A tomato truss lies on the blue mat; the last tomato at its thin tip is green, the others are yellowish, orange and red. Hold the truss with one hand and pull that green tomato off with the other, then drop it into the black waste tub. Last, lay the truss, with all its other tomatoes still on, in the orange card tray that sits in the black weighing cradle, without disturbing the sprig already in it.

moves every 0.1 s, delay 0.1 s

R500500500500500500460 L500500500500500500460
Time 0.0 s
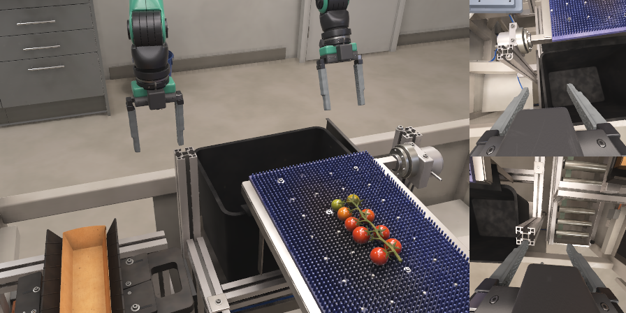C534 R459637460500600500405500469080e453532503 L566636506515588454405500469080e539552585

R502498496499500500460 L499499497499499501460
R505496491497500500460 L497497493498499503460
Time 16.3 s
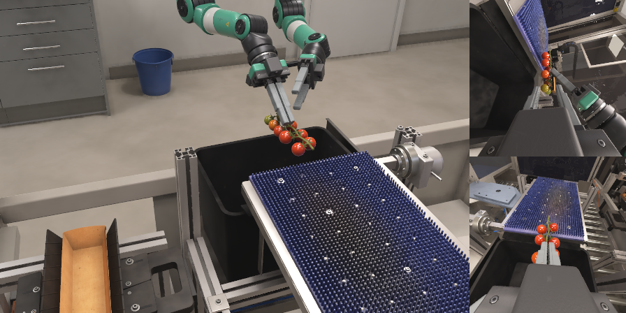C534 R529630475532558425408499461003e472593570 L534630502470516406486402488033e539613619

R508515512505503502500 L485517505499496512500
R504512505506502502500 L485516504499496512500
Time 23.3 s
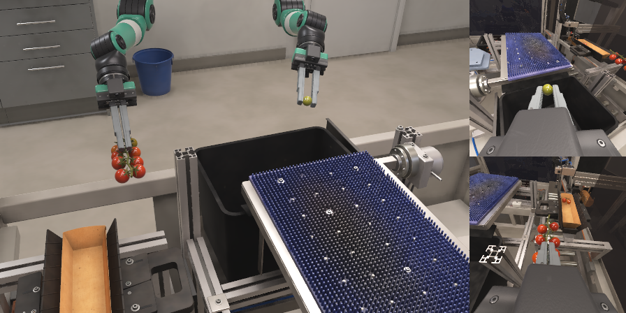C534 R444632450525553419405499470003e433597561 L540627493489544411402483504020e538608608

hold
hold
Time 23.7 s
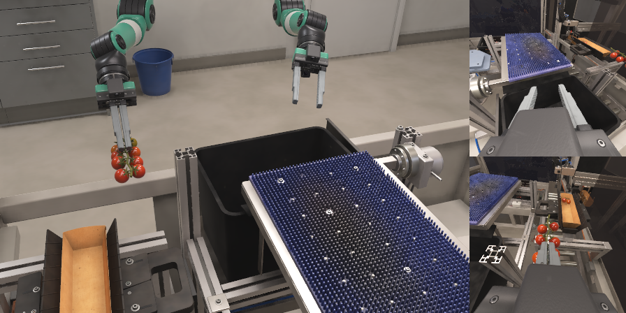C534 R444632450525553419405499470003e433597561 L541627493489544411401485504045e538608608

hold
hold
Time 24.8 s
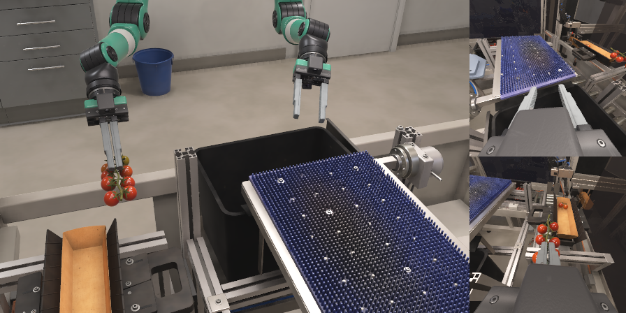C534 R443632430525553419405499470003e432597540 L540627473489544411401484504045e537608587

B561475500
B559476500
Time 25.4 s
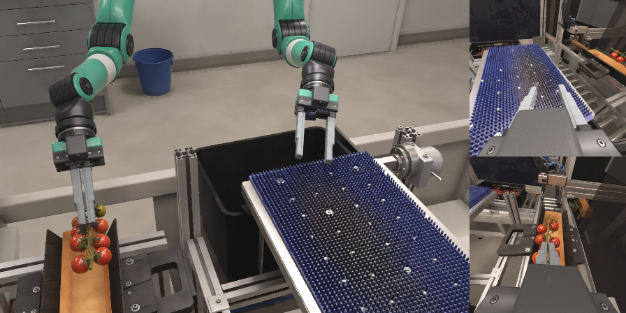C534 R440632388525553419405499470003e429597497 L537627431489544411401484504045e534608544

B516493500
hold
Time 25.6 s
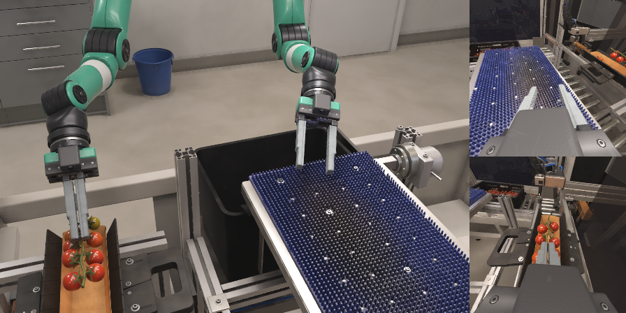C534 R440632383525553419405499470003e429597494 L537627426489544411401484504045e534608541

hold
hold
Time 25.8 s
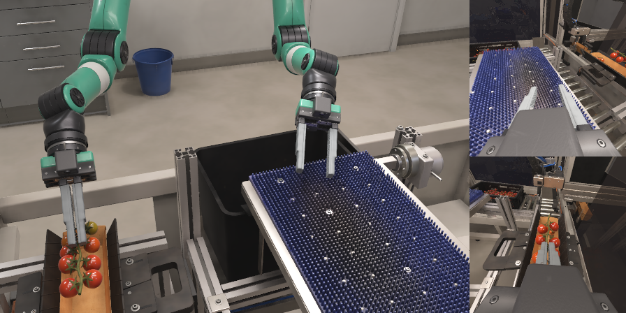C534 R440632381525553419405499470003e429597493 L536627425489544411401484504045e534608539

hold
hold
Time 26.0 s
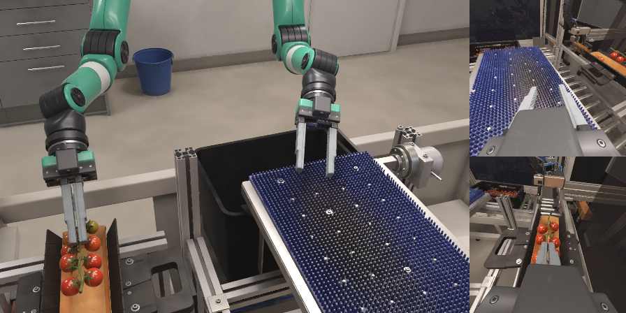C534 R440632382525553419405499470003e429597493 L537627426489544411401484504045e534608540

hold
R500503501502500500500
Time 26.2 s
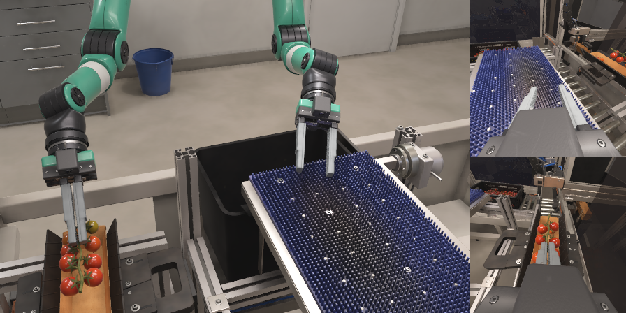C534 R440632382525553419405499470003e429597493 L536627425489544411401484504045e534608540

R499507501504500499500
R499513501506500499500
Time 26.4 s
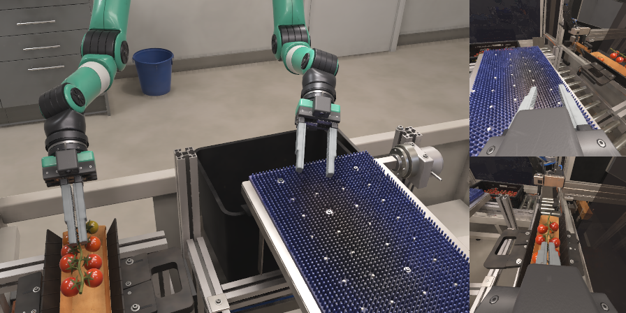C534 R440633382525554420405499470003e429597493 L536627425489544411401484504045e534608540

R499517501507501498500
R499518501
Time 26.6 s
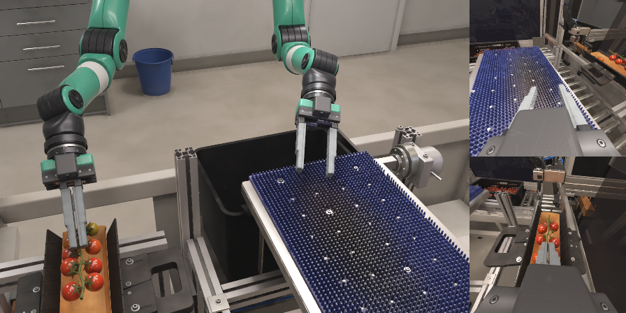C534 R440636382525558423405502470003e428595491 L536627425489544411401484504045e534608540

R500517501503500499500
R499515501502500500500
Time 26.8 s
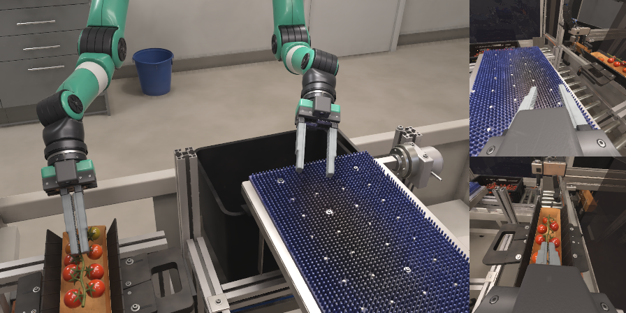C534 R440639383525559424404503471003e428594490 L536627425489544411401484504045e534608540

R499513501
R500509500
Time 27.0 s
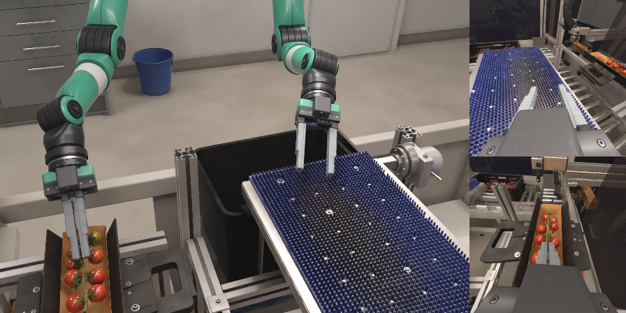C534 R439641383526560424405503470003e428593490 L536627425489544411401484504045e534608540

R500507500
hold
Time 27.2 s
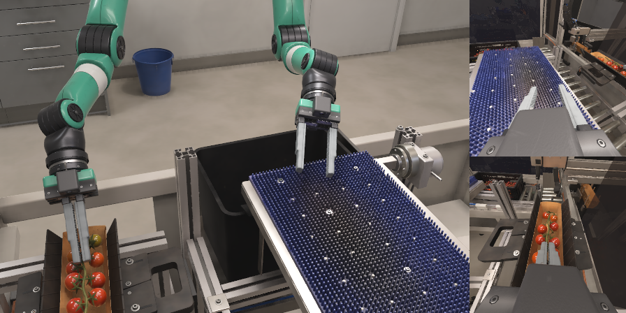C534 R439643383525560424404504471003e428592489 L536627425489544411401484504045e534608540

hold
R500500500
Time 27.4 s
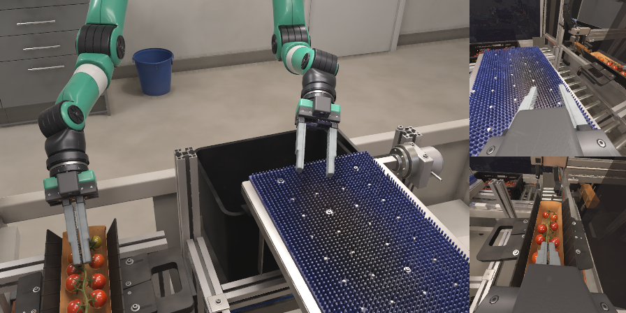C534 R439644383525560424404503471003e428592489 L536627425489544411401484504045e534608540

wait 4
R500500501
hold
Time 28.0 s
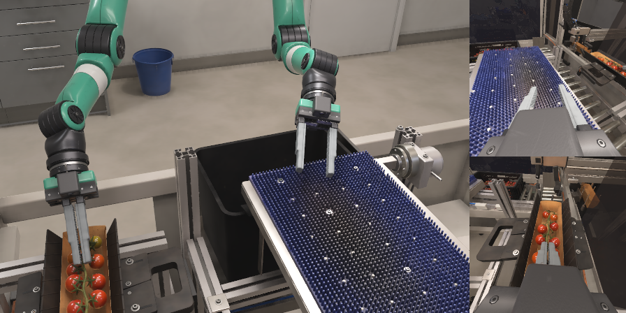C534 R439644383525560424404503471003e428592489 L536627425489544411401484504045e534608540

hold
hold
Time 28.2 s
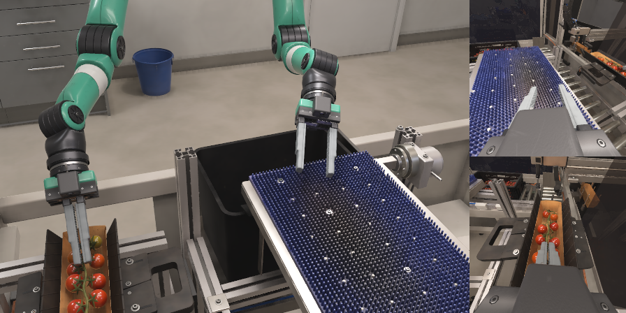C534 R439644383525560425404503471003e428593489 L536627425489544411401484504045e534608540

hold
R500500500499500500510
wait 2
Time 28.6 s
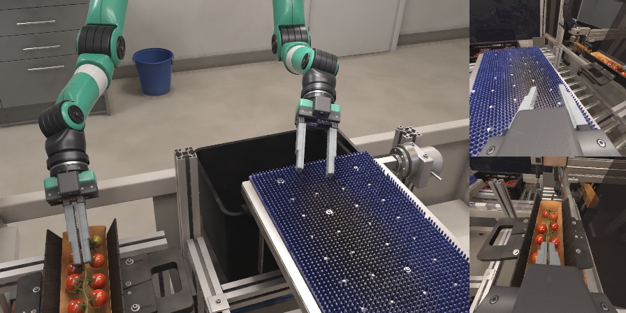C534 R439644383525560424404503471004e428593489 L536627425489544411401484504045e534608540

hold
R500496500
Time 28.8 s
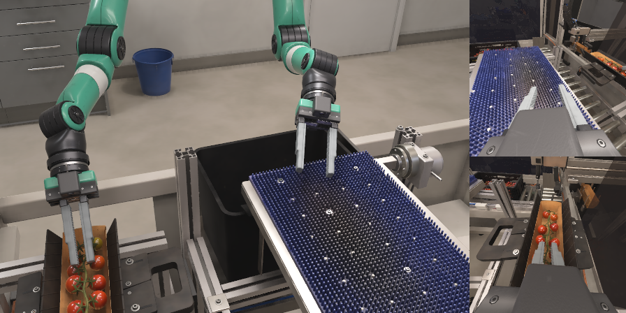C534 R439644383525560424404503471013e428593489 L536627425489544411401484504045e534608540

R500491500
R499481502498500499500
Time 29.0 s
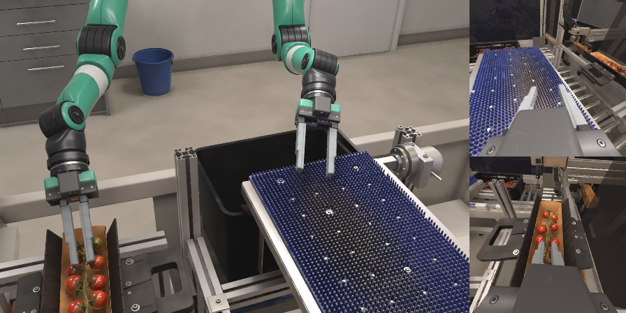C534 R439643383525560424404503471013e428593490 L536627425489544411401484504045e534608540

R498471506495500499500
R497464511491500497500
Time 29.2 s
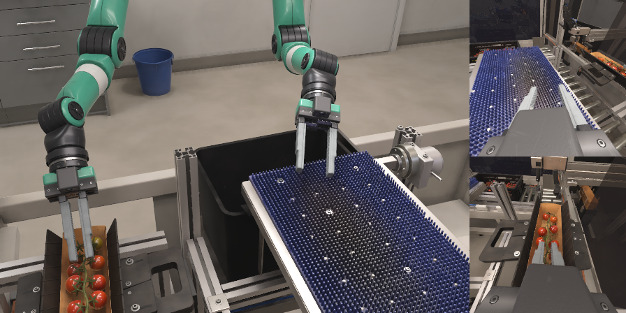C534 R439639383526559423404503471013e428596492 L537627425489544411401484504045e534608540

R496460515488500497500
R496464515487500496500
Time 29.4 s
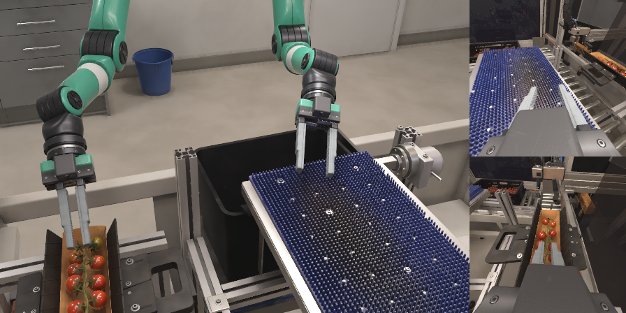C534 R439634385526555421404503471013e428598495 L536627425489544411401484504045e534608540

R497472511489500497500
R498483507493500498500
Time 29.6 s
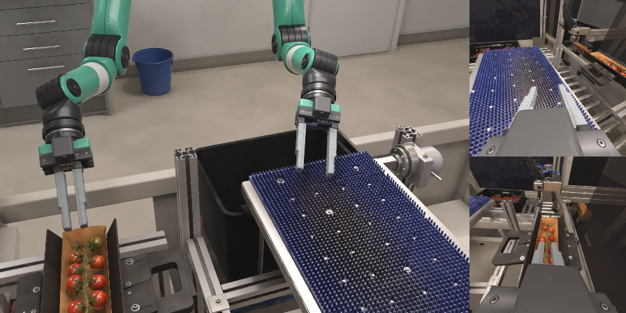C534 R438627388527548417404503471013e427602500 L536627425489544411401484504045e534608540

hold
R500497501
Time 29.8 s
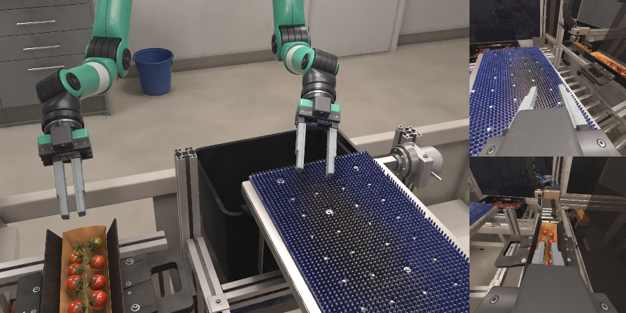C534 R437623389528543414404503471013e427604502 L536627425489544411401484504045e534608540

hold
hold
